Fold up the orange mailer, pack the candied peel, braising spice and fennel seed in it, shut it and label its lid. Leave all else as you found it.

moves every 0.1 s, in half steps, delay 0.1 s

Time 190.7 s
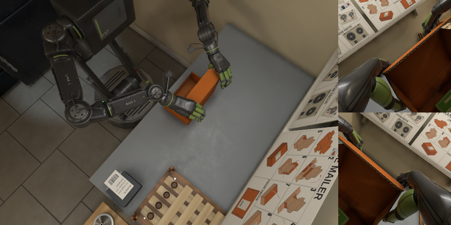C572 R533753336541591499586461468084t513497625i521596625m504596625r488597621l472597606e421706315 L563753374511591461448539576084t513503624i521404626m504404625r487403622l473406607e537729488

R509500508525488499500t504501500 L495498488494512524500t504499501
R509500508525488499500 L495500488493510523500t504499501
R510500507523490499500 L497500489491508522500t505499501
R509500505521492497500t505501500 L498500490493508520500t505498501
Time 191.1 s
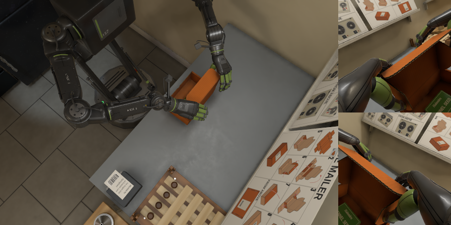C572 R535753339540590520590467471084t513497624i521596625m504596625r488597621l472597606e421704315 L561753371490590456450534580084t513503624i521404626m504404625r487403622l473406607e538727486

R507500507521492497500 L499500489493508520500
R506500505520492499500t504502500 L498498490494506519500e503500484
R500498500503500500500 L496496499499500504500e504494496
R491494498486508501500 L496496507504494487500
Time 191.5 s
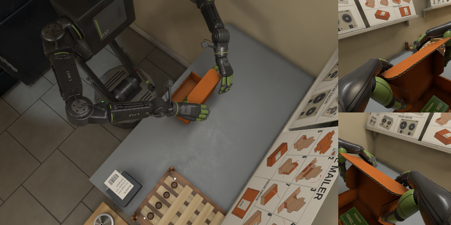C572 R537754340539585536591470472085t516497624i521596625m504596625r488597621l472597606e425697316 L560753369475585453451530582084t515503624i521404626m504404625r487403622l473406607e539727484

R484494497479510503500 L495496512507492480500
R484494497477512501500t502502501 L495494514507490477500
R484494494473516500500t501502501 L498496514508486473500
R482494490467518500500 L501496517508484470500t501499500
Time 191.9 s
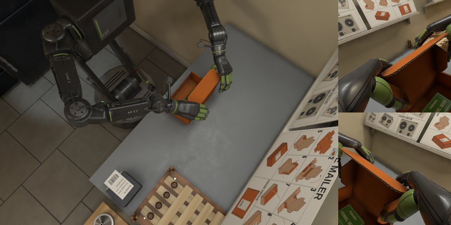C572 R535753339540589523590467471084t517497624i521596625m504596625r488597621l472597606e422703315 L561753371488589456450533580083t517502625i521404626m504404625r487403622l473406607e539725487

R482494487466520499500 L504494517508482467500
R484494488469520499500t500502500 L504496517508482470500t500499500
R490496493482512500500t499502500 L500496508503488481500t499499500
L500498503
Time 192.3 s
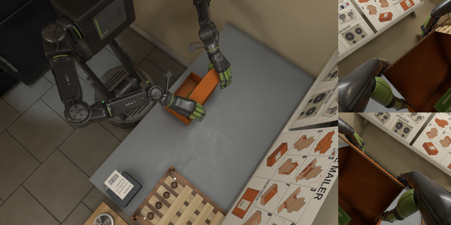C572 R532752336541591496586460467083t517498625i521596625m504596625r488597621l472597606e421707315 L563752375514591461448540575083t517502625i521404626m504404625r487403622l473406607e538727488

R497500500497502500500t499501500
Lt500499500l499497499
R499498501500500500500
R497498500
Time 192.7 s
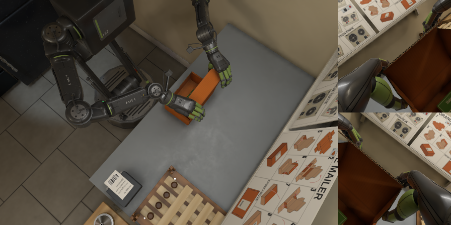C572 R532752335541591492585459467082t515499625i521596625m504596625r488597621l472597606e421708315 L563752375517591461448542574083t516502624i521404626m504404625r487403622l473406607e537728488

R496498496500502500500t500506500i500493500m500494500r500493500l500487503 L501498501501498499500t500494500i500505500m500506500r500505500l500506502
R494498473495512506500t500512500i500487500m500488500r500487500l500486503 L522496512507486495500t500488500i500511500m500512500r500511500l500511503
R493496451490522508500i500487500m500488500r500487500 L544496520512474492500t500488500i500511500m500512500r500511500
R490494442494516503500t501509500i500494500m500494500r500495500e493488496 L552496526506480497500t500490500i500510500m500506500r500511500l500507501
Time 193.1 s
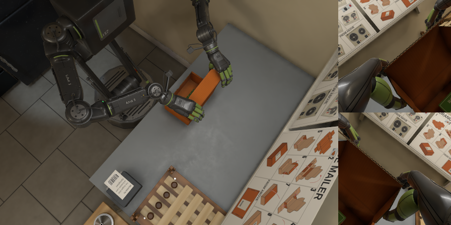C572 R531752333539591489584460464071t514504625i521589625m504590625r488590621l472586609e422707315 L566752376520591464445541573072t515497624i521410626m504410625r487409622l473410609e537728488

R486496447504504498500t500503500i500496500m500495500r500496500e478488491 L547496526496496504500t500496500i500501500m500501500r500506500
R491494468517486505500t500503500 L528494517501512517500t500490499i500504499m500503499
R497494494526474516500t500503500i500497500m500498500 L506488503508524526500t500499500i500502500m500504500
R502488504528470520500t501500500i500499500e508456500 L497486494513530530500t500496500i500504500m500503500
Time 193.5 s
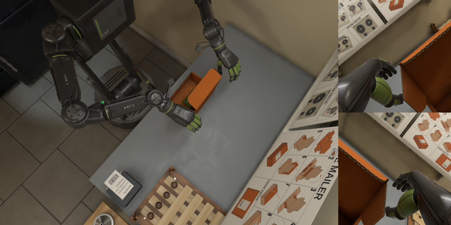C572 R530752323536593491585464461055t515512625i521581625m504581625r488582621l472583609e419704314 L575752381518593468440536572054t515486624i521417625m504416625r487419622l473417609e538725490

R504488504528470520500t500501500m500499500e517482505 L497488494512530532500t500503500i500501500
R506488505528470520500e525514509 L495490493512528532500
R506488508529468521500e535536515 L495488490513530533500i500499500
R503496511532464524500e554540524 L491492489515536537500
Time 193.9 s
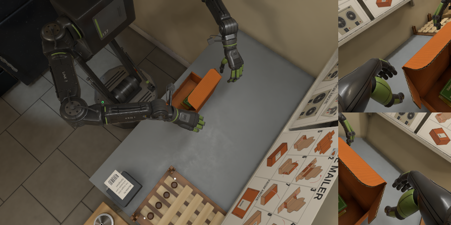C572 R531750324521596517595484475052t515513625i521580625m504580625r488581621l472583609e421699314 L574750380489596475452516586051t515485624i521421625m504419625r487419622l473417609e542718484

R505488512534462522500 L492486488513536536500
R506490514532464521500 L491490489513532533500
R505494521521476513500 L482492490508522521500
R504496528 L474494487503508508500
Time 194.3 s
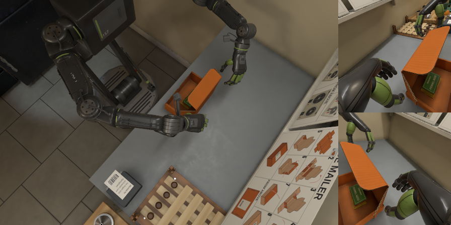C572 R532749327497591542600504499052t515514625i521580625m504580625r488581621l472583609e435705321 L571749378459591492474496596052t515486624i521420625m504419625r487419622l473417610e543716467

R501496525 L474496490
R500496521 L477496490
R503498521t501500500 L478498488499500499500
R504500522497500497500 L477502487497500497500
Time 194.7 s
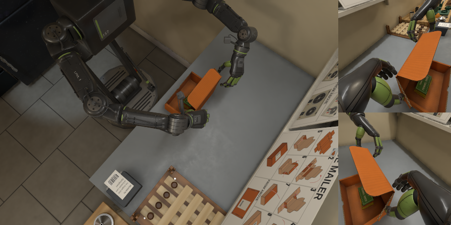C572 R533748332493589544600506504052t514514624i521580625m504580625r488581621l472583609e438705323 L566748376456589495478494597052t515487624i521420625m504419625r487419622l473417610e543716464

R503502524497500494500t501500500 L477502490497500494500
R501502523494502492500 L477502493494500492500
R487506523486502485500t501501500 L472504504488500484500t501499501
R473510524482500475500t502502500 L465510517480500477500t501498501
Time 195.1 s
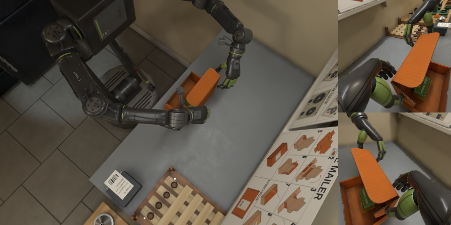C572 R534749337496591542600503503053t514512624i521580625m504580625r488581621l472583609e436706322 L562749373459591493478498598054t514488624i521420625m504419625r487419622l473417610e543718466

R463516526479500470500 L462516525479500473500
R465518527479500470500e442504475 L463518526477500471500
R467522524477500471500t502502500 L466520523477500471500t502498500
R470524521477500471500 L469524523477500471500
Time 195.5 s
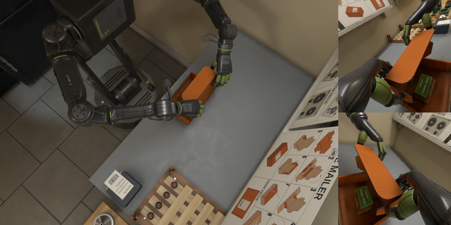C572 R528753342517595525598481505053t515512624i521580625m504580625r488581621l472583609e420707315 L556753378480595477480519596053t514487625i521419625m504419625r487419622l473417610e540723486

R471528523477500471500 L470528521479500473500
R473528521479500470500t501502500 L471530520479502473500i500502500
R474528520479498470500 L471532520477502471500i500503500
R477528517477500471500 L473532518477500471500
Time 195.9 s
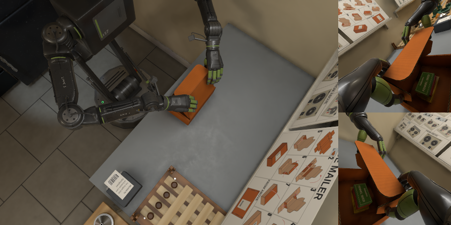C572 R524758345535593511593464509053t515513624i521580625m504580625r488581621l472583609e412712313 L552757381498593463485536592053t515487625i521418625m504419625r487419622l473417610e536725495

R480530517477500471500t501503500i501500500 L474534517479500473500t501499499i500504500
R481532512477500471500 L477536514479502473500
R483532509476500470500 L478538512477502471500i500504500
R486532509477502471500t500503500 L481538509479500473500i500504500
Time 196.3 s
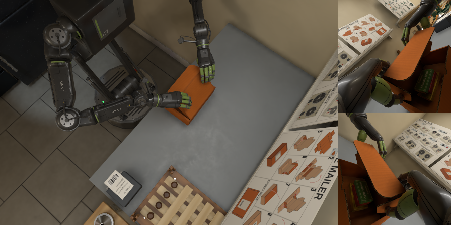C572 R520764349554584498583447517053t516513624i521580625m504580625r488581621l472583609e403730318 L547763384517584448495554584053t515487624i521418625m504419625r487419622l473417610e530732504

R490522505485502481500 L486528506488500481500
Ri499500500 Li501504500
hold
Lt501498501
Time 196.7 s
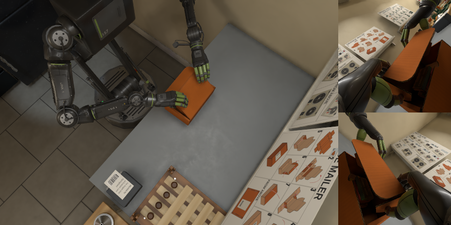C572 R518768350565575489575438523052t516513624i521580625m504580625r488581621l472583609e397743325 L545767385527574439504563578053t515487624i520419625m504419625r487419622l473417610e522740508

R497496497t499500500i500503500m500503500r500502500l500502500
R478474488506506503500t500499500 L503502500510502501500
R458448481512512505500t500499500l500502500 L504498498520506502500
R452432494516524509500e475472483 L506494500526508502500t500497500
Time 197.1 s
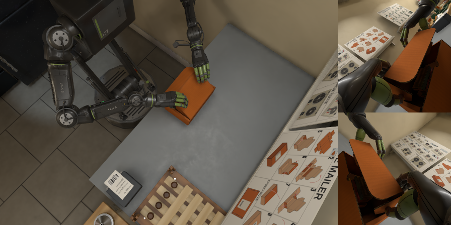C572 R517766349564576489576439521055t515512624i521582625m504582625r488583621l472585609e395742324 L545767385527576440504561579053t516487625i521420625m504419625r487419622l473417610e524739507

R457430518519536512500t500499500e503494497 L506494500527510500500
R484454539522542523500 L507494501526510502500e543434477
R513484552524544536500t500499500 L506494503523508502500
R527498557523544543500t500499500 L506496503516506501500t500498499i500503500
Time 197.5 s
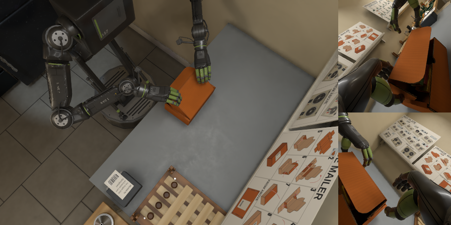C572 R509754351553584486584446493057t515512624i521583625m504583625r488583621l472585609e396740322 L546766385522586453510546588052t515486625i521420625m504419625r487419622l473417610e533725503

R528500558524544546500 Lt500501500
R533500559523542543500
R537502560523540540500e635484568
R545510557519534533500e616466559 Lt500501500
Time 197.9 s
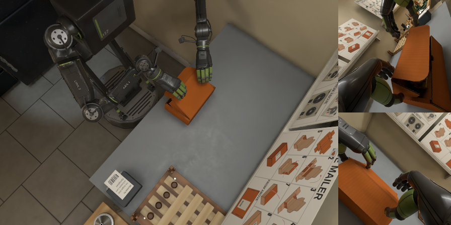C572 R514755363521597491588478458057t515511624i521583625m504583625r488583621l472585609e427743333 L547766385520589458512540591051t515486625i521420626m504419625r487419622l473417610e536721502

R553518548513526525500e594454545
R544526523503514511500e552464520 L496498499
R528530501496504496500e514486505 L497494500i500503499
R511520494 L510462509
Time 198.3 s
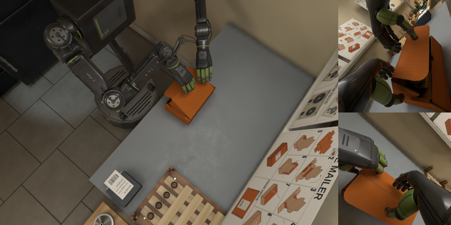C572 R524759373501600498581498441057t515511624i521583625m504583625r488583621l472585609e446735342 L547766386520589458512540591052t515487625i521420626m504419625r487419622l473417610e536721502

R501508496 L529432513501500499500
R499500499500500497500 L537448477511512499500i500499500
L535490429521526500500i500498501
Rt500501500 L529512397527536500500i500497501
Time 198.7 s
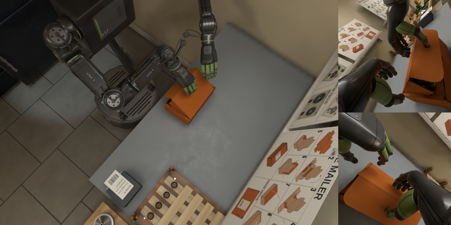C572 R526761372504600496580494441058t515510624i521583625m504583625r488583621l472585609e445735342 L552757386519590461515537592051t515487625i521422625m504419625r487419622l473417610e538715501

L526518394527538500500
R497500500t500502500 L521512405524534500500
L519510420523530499500
L516516431518524498500
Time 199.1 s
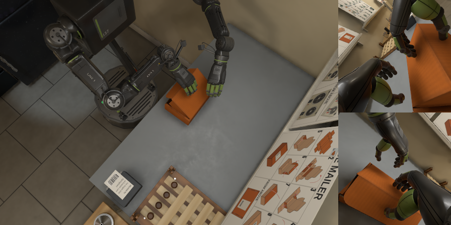C572 R526762372505600497580494441059t515510624i521583625m504583625r488583621l472585609e445735342 L558762363508597477542518589052t515487625i521420626m504419625r487419622l473417610e542717461

Rt500502500 L504540447513516498500
R497498500t500502500 L494562468507510498500
L486576482
L483572492e483530480
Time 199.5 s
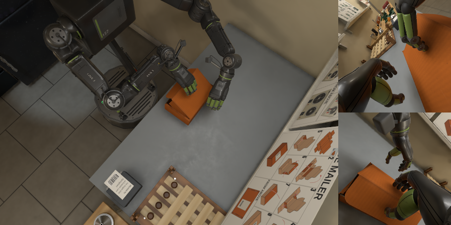C572 R526762372505600497580494441058t515511624i521583625m504583625r488583621l472585609e445735342 L559770353506599484552510585052t515487625i521420626m504419625r487419622l473417610e538719447

L478546504
L477518511
L483504509
Rt499501500
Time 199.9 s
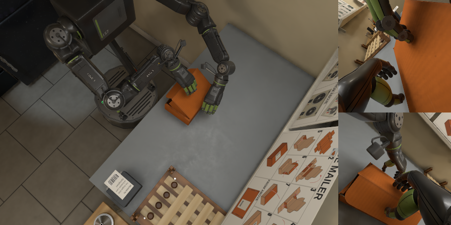C572 R526762372505600497580494441057t515511624i521583625m504583625r488583621l472585609e445735342 L555781353506599484552510585052t515487625i521420626m504419625r487419622l473417610e537724447

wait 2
Rt500501500
Ri500497500m500498500r500498500l500496500
R499502499492500490500t501500500i500495500m500495500r500495500l500494500
R499506499483500480500i500495500m500495500l500494500
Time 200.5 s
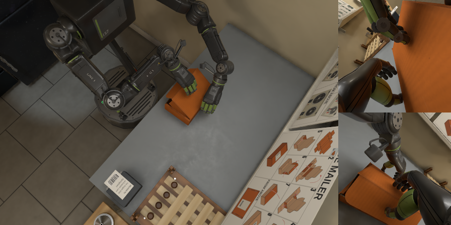C572 R526762372505600497580494441057t515511624i521583625m504583625r488583621l472584609e445735342 L555781354506599484552510585052t515487625i521420626m504419625r487419622l473417610e537724448

R496508499483500477500i500495500m500495500r500495500l500496500
R494508500486500479500t500503500i500499500m500500499r500495500l500497500
R496508502486500482500t500509500i500498500m500500499
R496510502486500482500i500499500m500501500
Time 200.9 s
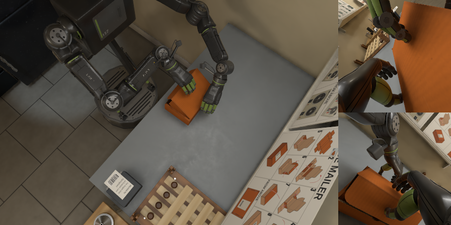C572 R526763372519597486578476442052t515510624i521577625m504577625r488576621l472578609e442738341 L554781354506599484552510585052t515487625i521420626m504419625r487419622l473417610e537724448

R496510499485500481500t500508500i500497500m500498501r500498500l500498500
R497510497485500478500t501506499i500497499m500497500r500497500l500496500e488508495
R500510497488500484500t500506500i500496500m500496500r500496500l500496500
R501510496t500505500i500497500m500497500l500496500
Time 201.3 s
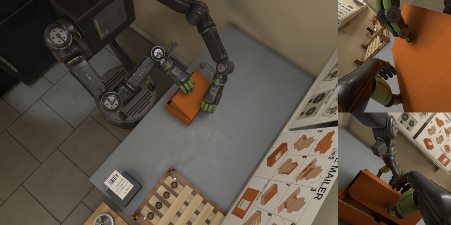C572 R526765372532592476574460446043t515518624i521574625m504576625r488573621l472575609e440741341 L555781354506599484552510585052t515487625i521420626m504419625r487419622l473417610e537724447

Rt500499501i500502501m500500501r500501500l500502500
R501504496m500501500r500505500l500505500
Ri500503500
hold
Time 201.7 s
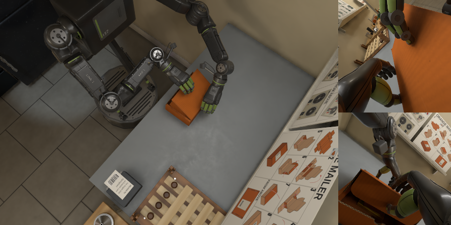C572 R527766371535590474573457447043t515517625i521575626m504575625r488574621l472576609e439741341 L555781354506599484552510585052t514487625i521420626m504419625r487419622l473417610e537724447

hold
R497502497500500497500
R497508497495500493500i500499500 Lt502500500
R496516499489502488500t500502499 Lt502500499
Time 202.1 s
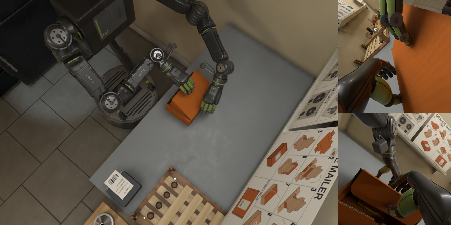C572 R527766371536590474572456447044t515517625i521576625m504575625r488575621l472578609e439741340 L555781354506599484552510585052t514487625i521420626m504419625r487419622l473417610e537724447

R492526500485502481500t500503499
R488530505483500477500
R485530508483500477500r500495500l500495500 Lt502501500
R488520505488500484500t500506500i500497500m500498500
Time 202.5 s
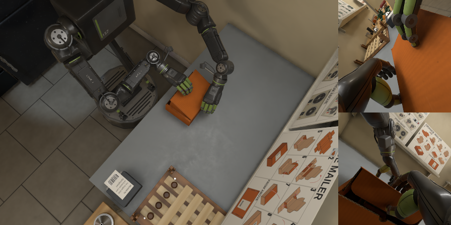C572 R526771372547581465565441452043t515517624i521576625m504576625r488575621l472577609e436745342 L555781354506599484552510585051t515486624i521420626m504419625r487419622l473417610e537724447

R493508502494500492500t500507500i500496500 Lt502502501
Ri500495499m500497499r500499500
Rt500507499l500498500
Rt499504499
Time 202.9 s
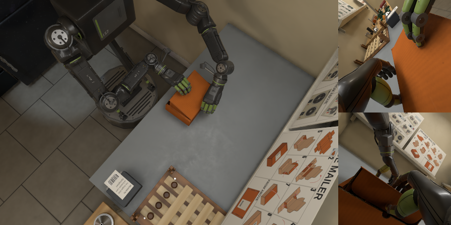C572 R525773372552576461561435455041t516519624i521575625m504575625r488573622l472573609e435748343 L555781353506599484552510585053t515487624i521420626m504419625r487419622l473417610e537724447

R497498500504500504500t500503500i500498500m500499500l500499500
R497496500515500519500t500501500i500499500m500500501l500501500e508486494 Lt501500500
R497494500524500533500t500499500i500502500m500502500r500502500l500503500 L503488503
R497496500527500538500t500498500i500504500m500504500r500504500l500505500 L518460510
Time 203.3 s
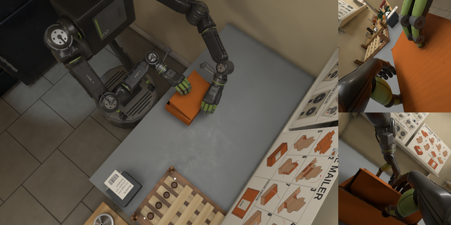C572 R525772372544583467567445450044t515517625i521575625m504576625r488573622l473572609e435746342 L555781354506599484552510585053t515487624i521420626m504419625r487419622l473417610e537724448

R499500499529500540500t500498500r500504500l500505500 L531434520
R503502497530500538500e520480499 L532426537t499500500
R504504496529500537500 L528430550501500501500
R504508496527500538500 L527430557
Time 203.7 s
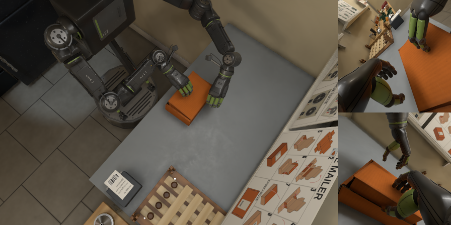C572 R524773373518597486578477442050t515514625i521579625m504580625r488577622l473577609e439743342 L561768359507599484552510585053t516487624i521420626m504419625r487419622l473417610e540719452

R503514497527500535500 L521428554
R501520499520500526500 L508424548e514464547
R499522499514500515500 L495418541e513460542
R497514500m500501500 L489416539e509466538
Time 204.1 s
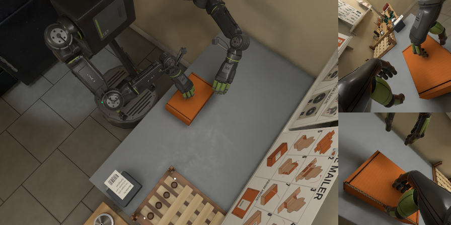C572 R525777373496600502580505440050t515514625i521579625m504579625r488578622l473577609e443740343 L565753371507599485552510585053t515487624i521420626m504419625r487419622l473417610e544712463

R494502500501500501500m500500501 L490426534e507470528
R492476503497500497500 L495458520
R490448505496500496500m500499500
R493428505494500492500r500503500l500505500e514472488
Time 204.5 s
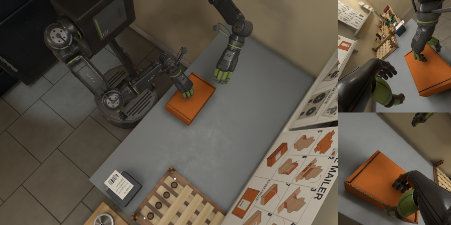C572 R524774373496600503580505440050t515514625i521579625m504579626r488578622l473577609e443740343 L564741377507599485552510585053t515487624i521420626m504419625r487419622l473417610e545706470

R493436505495500493500 L496496499
R493462502497500497500r500502500l500503500
hold
hold
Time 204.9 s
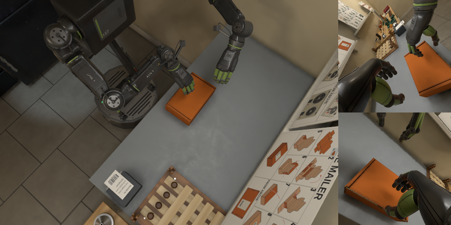C572 R523764373500600500580500440050t515514625i521579625m504579625r488580622l473582609e445736341 L564741376506599485552510585053t515487624i521420626m504419625r487419622l473417610e545706470

hold
R497498500
hold
R494498500 L494498500
hold
R496498499 L496498499
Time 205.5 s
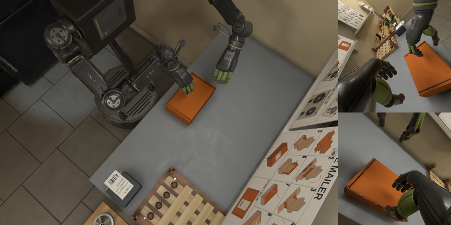C572 R523764373500600500580500440050t515514625i521579625m504579625r488580622l473582609e445736341 L563741376506599485552510585053t515487624i521420626m504419625r487419622l473417610e545706470

hold
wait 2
B498494500
B495481500
L491496498500500500500 B491466500
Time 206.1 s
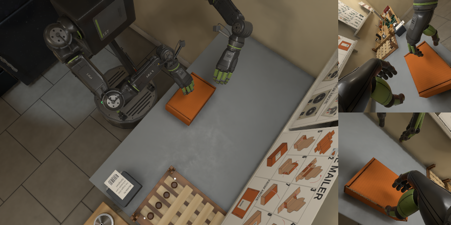C572 R522764373499600500580501440050t515514625i521579625m504579625r488580622l473582609e444736341 L563741376506599485552510585053t515487624i521420626m504419625r487419622l473417610e544706469

B489458499
L485492492 B489459499
B491469500
B495485500
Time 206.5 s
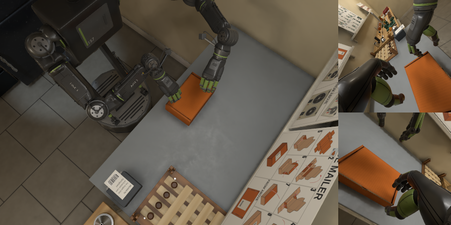C572 R504763360500600501580500440050t515514625i521579625m504579625r488580622l473582609e428736330 L544740363507599485552509585053t515487624i521420626m504419625r487419622l473417610e528706458

hold
hold
hold
hold
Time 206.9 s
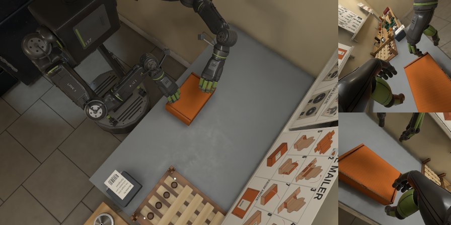C572 R507764363499600500580501440050t515514625i521579625m504579625r488580622l473582609e428736330 L547741366506599485552510585053t515487624i521420626m504419625r487419622l473417610e527706458

hold
hold
hold
hold
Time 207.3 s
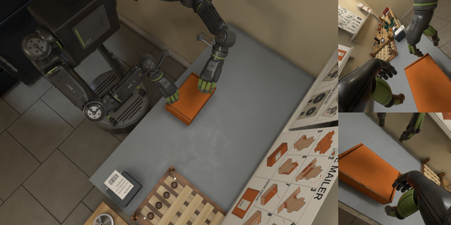C572 R505764361500600500580500440050t515514625i521579625m504579625r488580622l473582609e427736329 L545741364506599485552510585053t515487624i521420626m504419625r487419622l473417610e528706458

hold
R458498460491500489500t500501500r500498500l500498500
R416500417482500475500t500506499i500498500m500499500
R396502398480502471500t500501500i500500501m499500500l500499500e367514418
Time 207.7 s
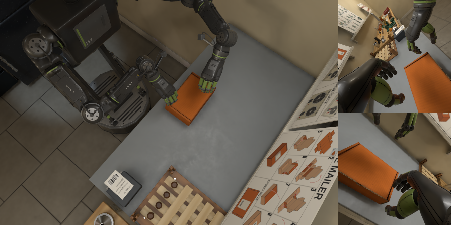C572 R501764356505600495580493440049t515515625i521579625m504579625r488579622l473581609e424736327 L546741365506599485552510585053t515487624i521420626m504419625r487419622l473417610e528706458

R399500400479502473500i500499500m500499500e362502429
R403502404479502473500e353494442
R404502406479500473500e342484457
R406502404479500473500e336472470
